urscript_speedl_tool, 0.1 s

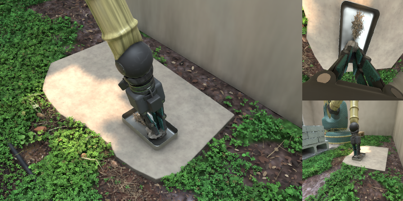R 18 647 578, 23 97 2, 80 -20 57, 14. Camera 721, 1 69 72, 100 -1 0

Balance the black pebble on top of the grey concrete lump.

speedl(in_tool([0.000, 0.000, 0.000, 0.00, 0.00, 0.00]), a=5)
rq_move(231)
